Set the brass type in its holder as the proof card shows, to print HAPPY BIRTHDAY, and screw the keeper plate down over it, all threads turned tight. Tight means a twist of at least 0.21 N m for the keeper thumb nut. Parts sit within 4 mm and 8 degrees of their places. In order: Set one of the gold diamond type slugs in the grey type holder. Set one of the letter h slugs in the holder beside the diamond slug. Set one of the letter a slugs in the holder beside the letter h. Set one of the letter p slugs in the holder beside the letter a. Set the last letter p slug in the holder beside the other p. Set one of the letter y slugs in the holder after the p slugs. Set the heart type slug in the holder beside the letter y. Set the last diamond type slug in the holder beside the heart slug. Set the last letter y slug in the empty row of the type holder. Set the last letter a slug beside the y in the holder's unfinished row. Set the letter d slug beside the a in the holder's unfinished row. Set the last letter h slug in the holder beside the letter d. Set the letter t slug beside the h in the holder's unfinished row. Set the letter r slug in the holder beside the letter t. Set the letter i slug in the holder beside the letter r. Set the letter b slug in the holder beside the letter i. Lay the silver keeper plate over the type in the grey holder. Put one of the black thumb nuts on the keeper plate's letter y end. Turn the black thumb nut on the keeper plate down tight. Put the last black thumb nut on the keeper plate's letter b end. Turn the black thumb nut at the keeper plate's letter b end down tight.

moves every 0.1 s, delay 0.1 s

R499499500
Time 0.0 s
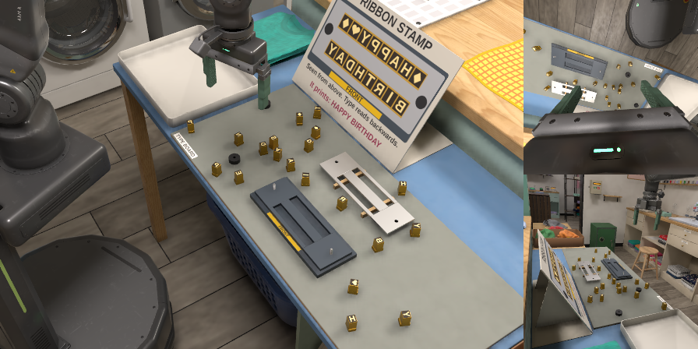C546 R488690488500600500418500557110e403602512

B499496500
R499500501 B497485500
B494471501
B491458501
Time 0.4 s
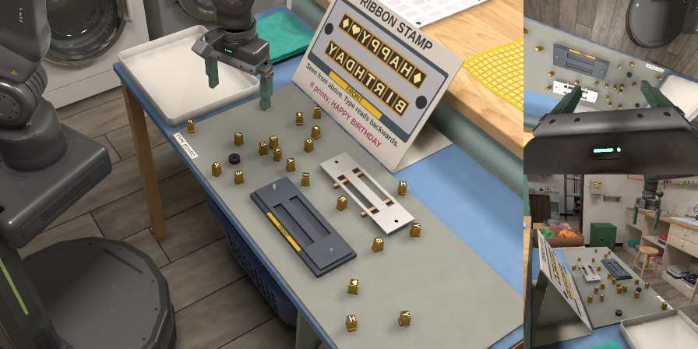C546 R491689485500600500418500557110e405602510

B489449501
B488444501
B487443501
B488446501
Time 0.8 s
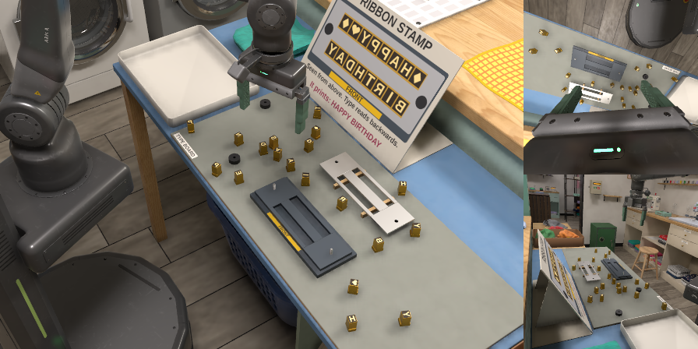C546 R507690469500600500417500556110e420602494

B490453501
B492463501
B495477500
hold
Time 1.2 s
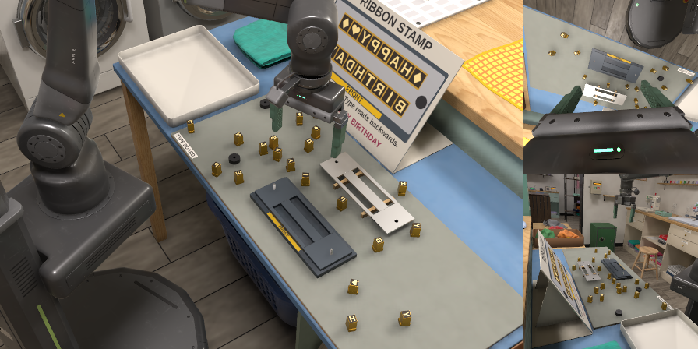C546 R520690455500600500417499556110e434602479

hold
hold
R501500499
hold
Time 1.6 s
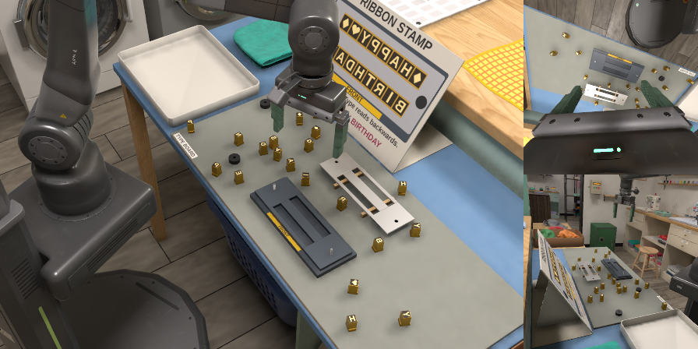C546 R520690455500600500417500556110e435602478

hold
hold
R499502504
R500506509500501500460
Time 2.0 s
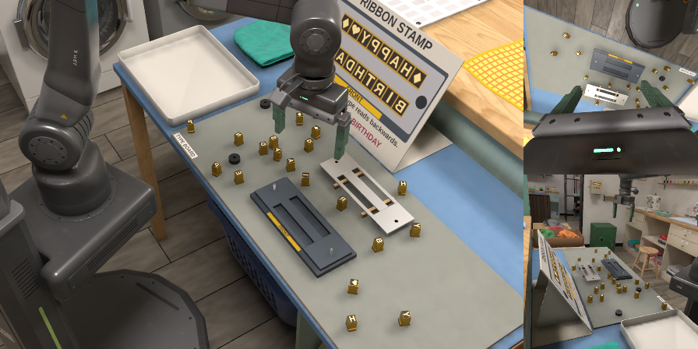C546 R521690455500600500417500556110e436602478

R502514521500502500460
R504522533500502500460
R506529546500503500500
R507531555500504500500
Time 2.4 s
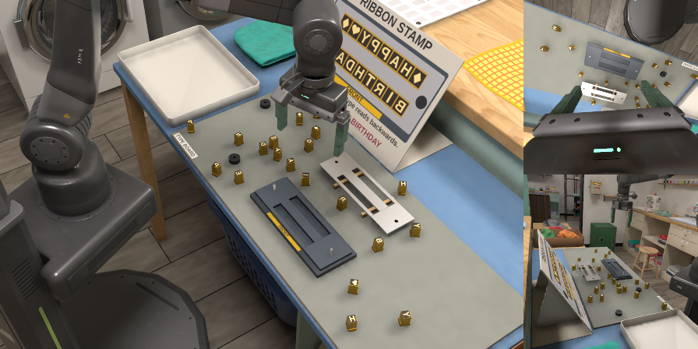C546 R522697465500600500419500559104e438603480

R507532559500504499460
R507532559500504499460
R507532559501505500460
R507532559501505500460
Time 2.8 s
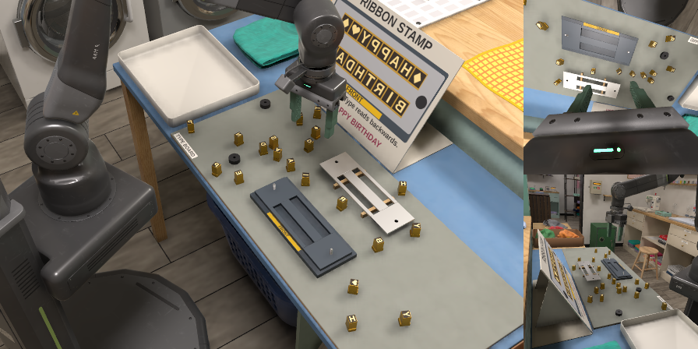C546 R526712490500600499423500564070e444606489

R507532559501504499460
R507531559500504499500
R508531559500504499500
R507532557501504500500
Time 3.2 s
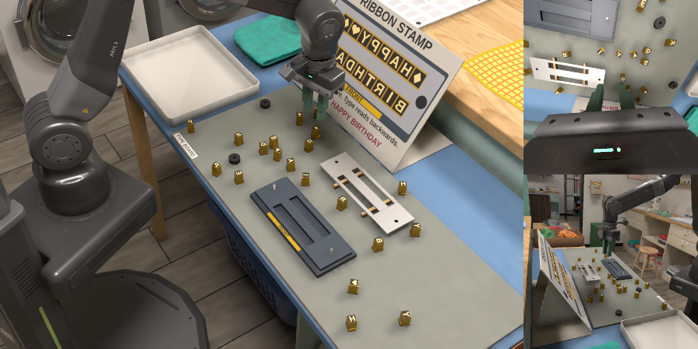C546 R529726516500600499427500569027e453612501

R506532550501504500500
R505531540501503499500
R503531525501502499500
R501531512
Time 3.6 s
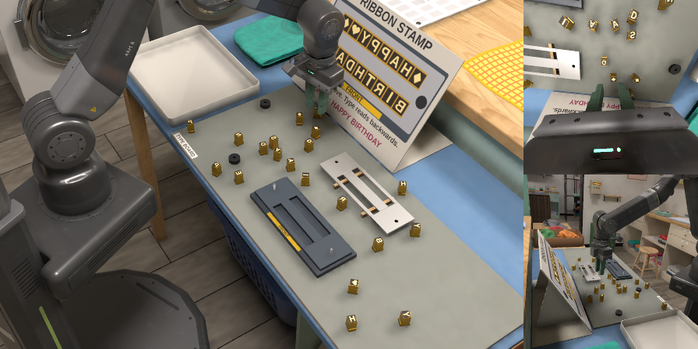C546 R531740536500600499431500572027e461622515

R500529503
R499525500
R498517500
R498509500
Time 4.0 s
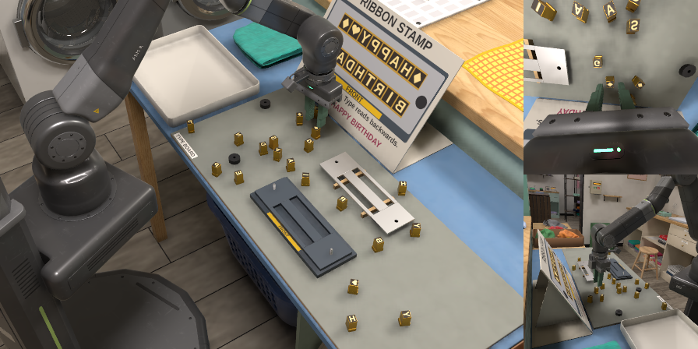C546 R532752538500600500431500573027e467629519

R499502500
hold
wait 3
R498498500
hold
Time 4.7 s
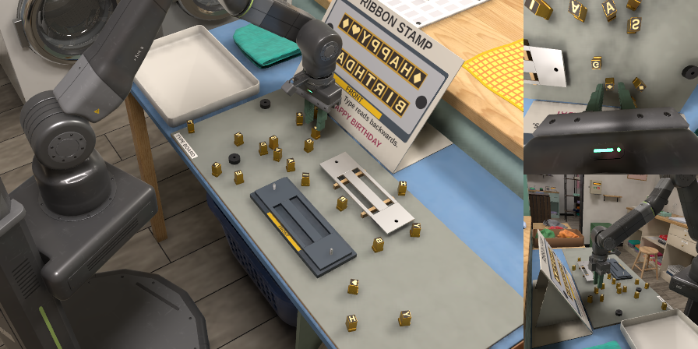C546 R532754538500600500431500573027e468630520

hold
hold
R499505498
R500510497
R500512498
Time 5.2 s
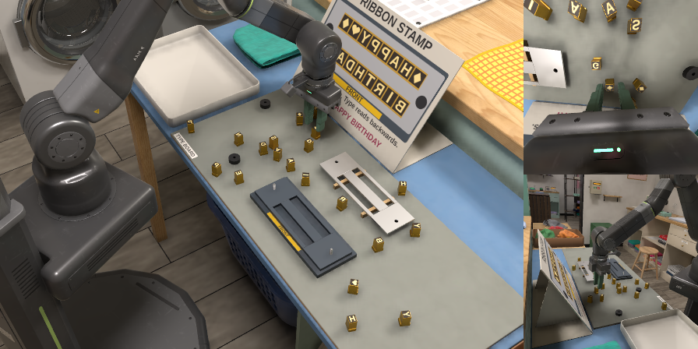C546 R531755537500600500431500573027e468630520

R499511499500500500473
R499507500
hold
hold
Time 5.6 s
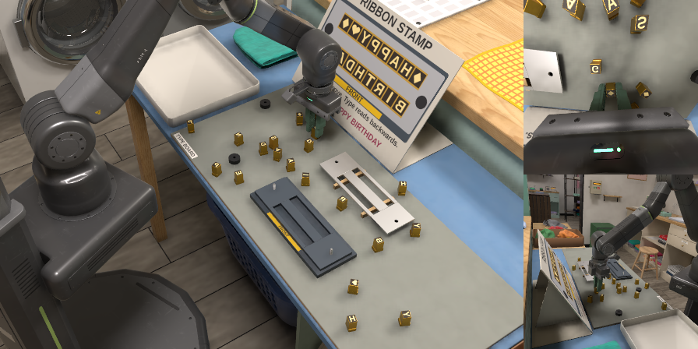C546 R532759537500600500431500573016e470633521

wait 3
R498494500
R498486499500501500500
R499474497500502500500
R499466493500504499500
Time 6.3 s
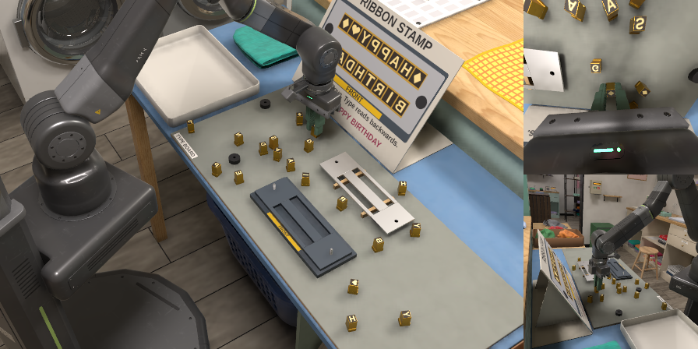C546 R531757537500600500432500573015e469631520

R499473483500511500500
R498485470500520500500
R498494457500528500500
R498497447500534500500
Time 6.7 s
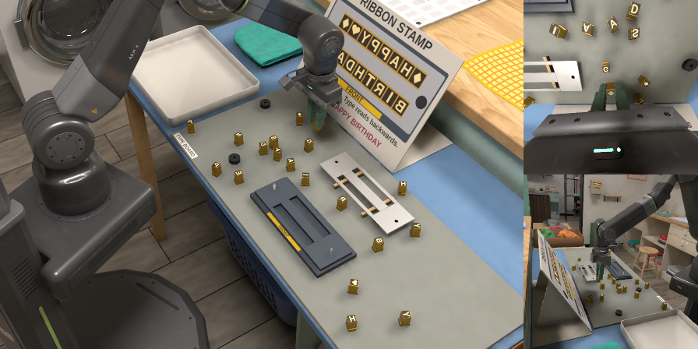C546 R531747530500600500445500584015e465625514

R498499443500537500500
R498499442499538500500
R498499442499539500500
R497499442500539500500
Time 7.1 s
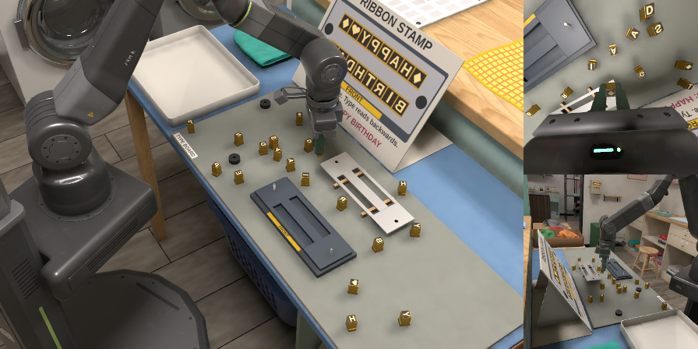C546 R531746506500600500496500600015e466621502

R497499442500538500500
R498499442499538500500
R498499444499537500500
R498499447499535500500
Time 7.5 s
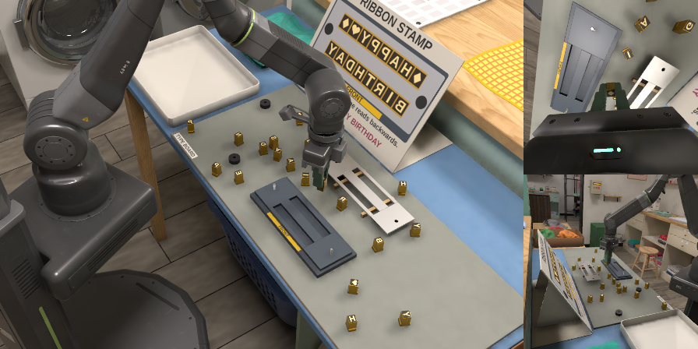C546 R531746481500600500552500586015e468620489

R498499457499528499500
R498499469500520499500
R499500483500511500500
R499501494499505500500
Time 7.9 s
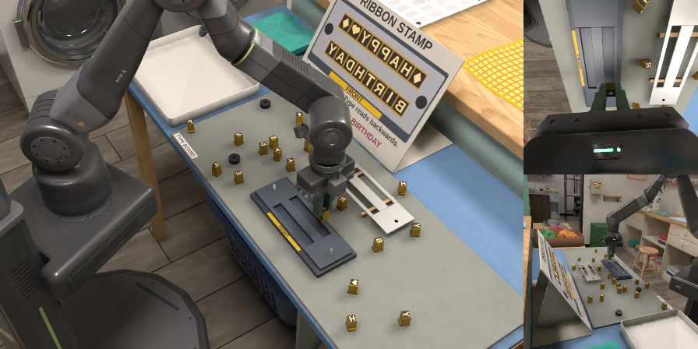C546 R531746462500600500583500556015e468621479

R499506499499501500500
R499510501
R499510500
R499506500
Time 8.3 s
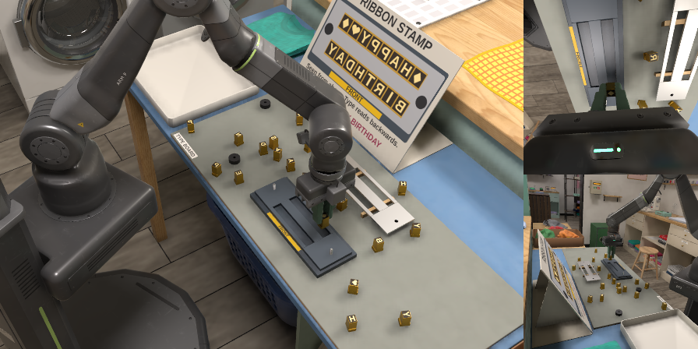C546 R531749460500600500585500553015e470622478

R499503500
hold
hold
hold
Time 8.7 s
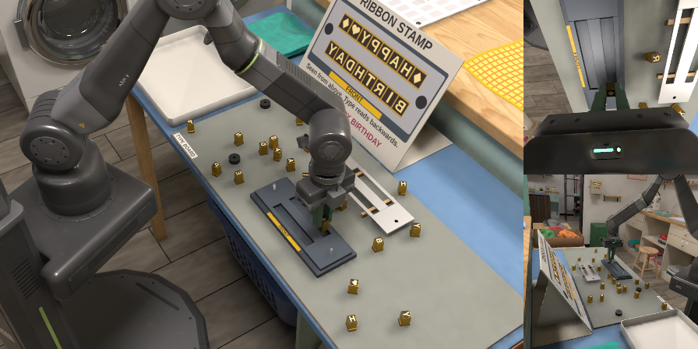C546 R531751460500600500585500553015e471623478

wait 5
R500501501
R501503501
R501505500
R501505498
R500505498
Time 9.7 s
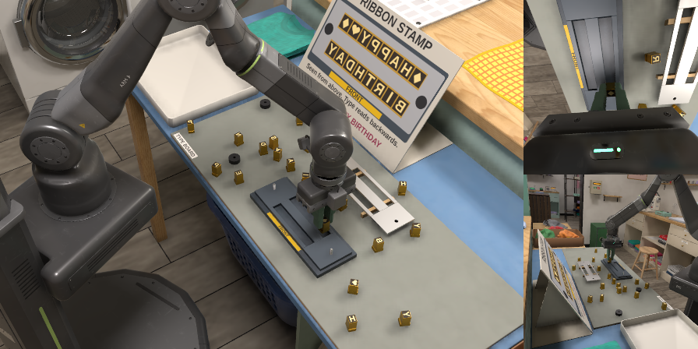C546 R531752460500600500585500553015e473624478

R500505499
R499505500
R500504499
R500502499
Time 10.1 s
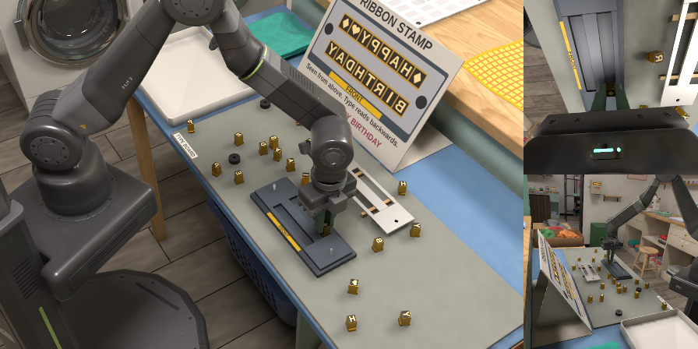C546 R532755460500600500585500553015e474626478

hold
hold
R499500500500500500511
hold
hold
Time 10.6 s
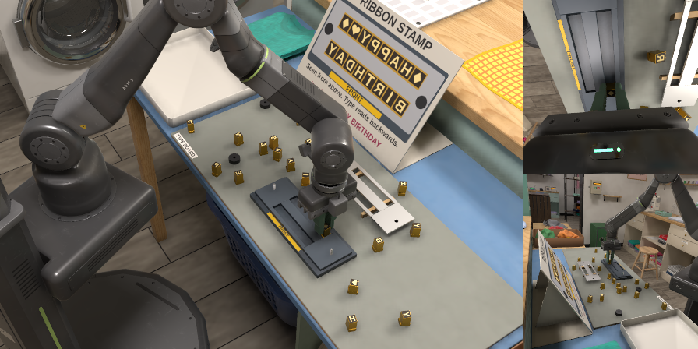C546 R532756459500600500585500553015e475626478

hold
R499498500
R499496500
R499493500
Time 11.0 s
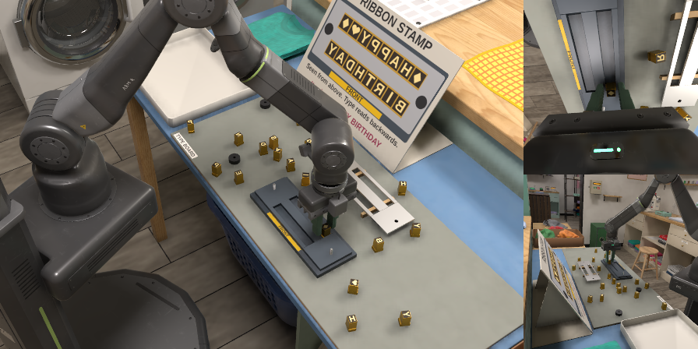C546 R532756459500600500585500553026e475626478

R500489500
R502486502500499500500
R509489507500494500500
R518495514500489499500
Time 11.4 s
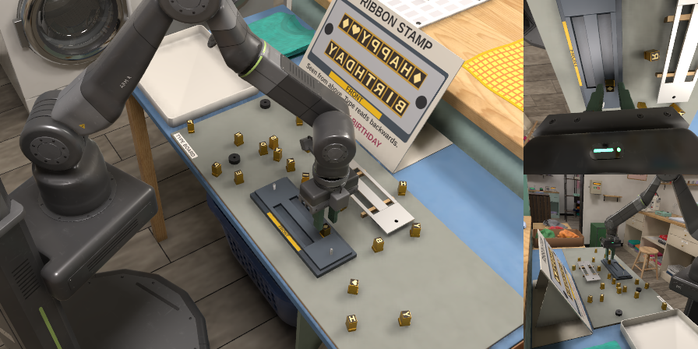C546 R533751460500600500584500554026e473624478

R530499523500482500500
R541499530500475500500
R548499534500472500500
R549500535500471500500
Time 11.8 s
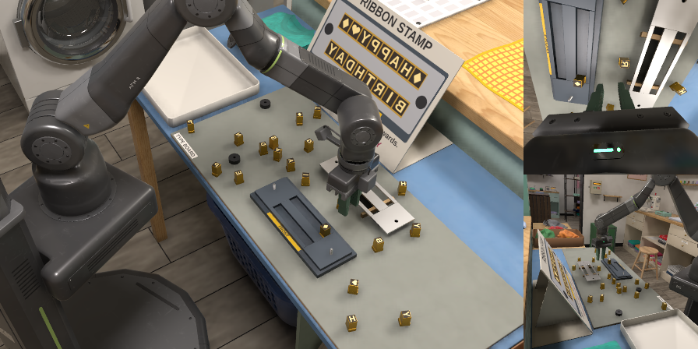C546 R548750470500600500564500577026e478629483

R549500536501470500500
R548499535501471500500
R542499530500475499500
R533499524500480499500
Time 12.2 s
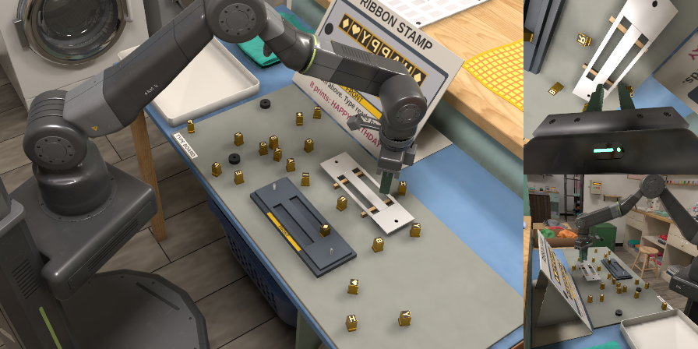C546 R569751486499600500525500597026e488643491

R520499515500487499500
R510500507501494499500
R503503503501498499500
R500506500500499500500
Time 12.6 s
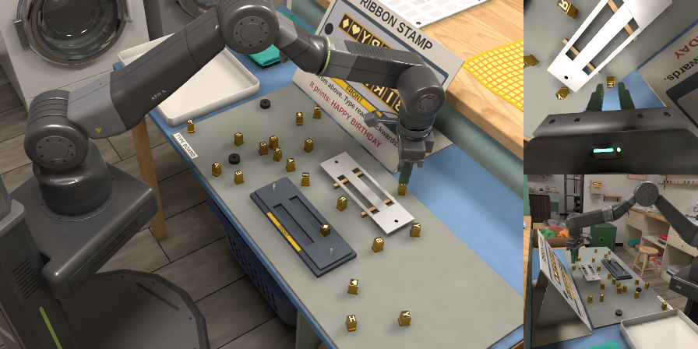C546 R577751492500600500509500600026e493651495

R499506500
R499504500
hold
hold
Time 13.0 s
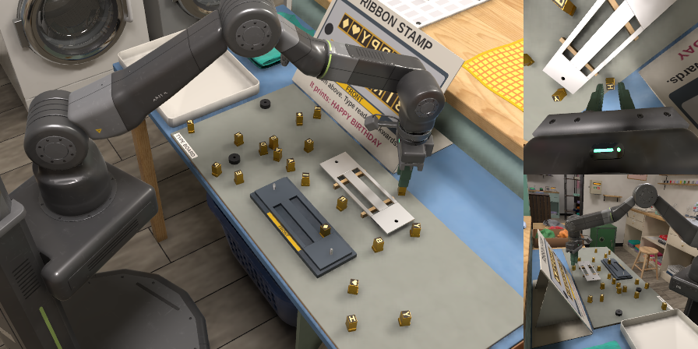C546 R577754492499600500508500600026e494653495

hold
R498504499
R498509499500501499500
R498511500
R498510500500500500474
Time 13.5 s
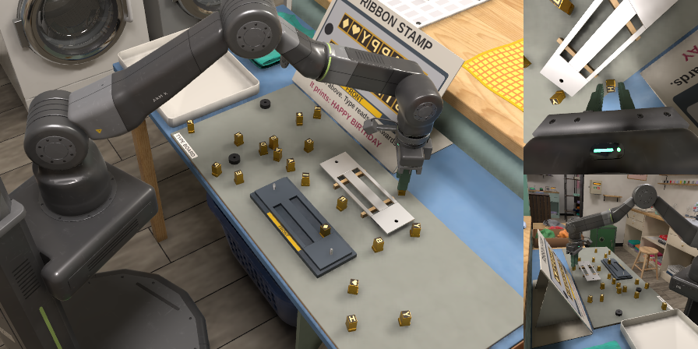C546 R577756492500600500509500600026e495654495

R499507500
R499503499
hold
hold
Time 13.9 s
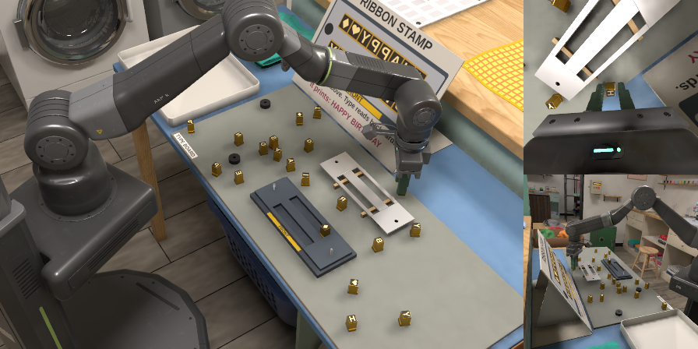C546 R577759492500600500508500600020e496656496

hold
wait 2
R499493500
R499485500
R497474499500501500500
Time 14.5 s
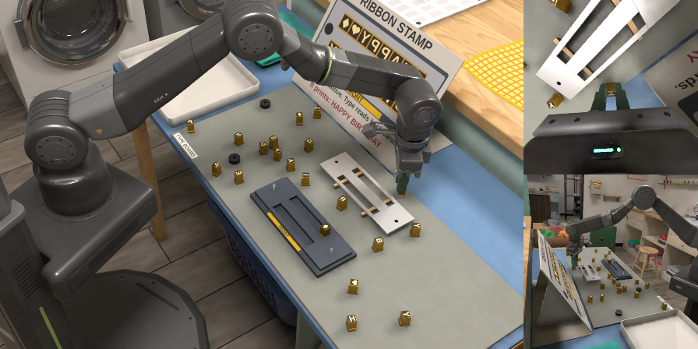C546 R577758492500600500508500600015e495655495

R493467497500503500500
R482472490500509500500
R471484483500516500500
R459494477500522500500
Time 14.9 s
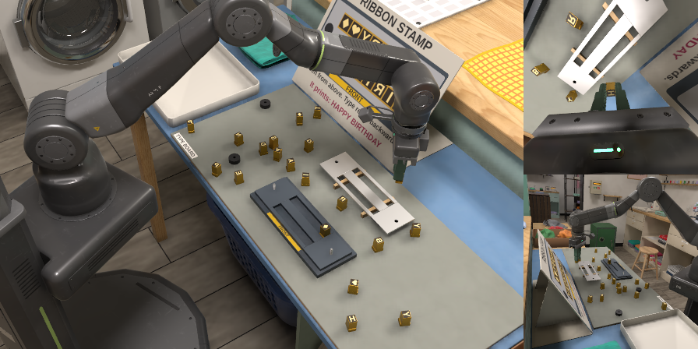C546 R572747489500600500518500598015e491647494

R451497472500527500500
R446498469500529500500
R445498469500530500500
R446499470500529500500
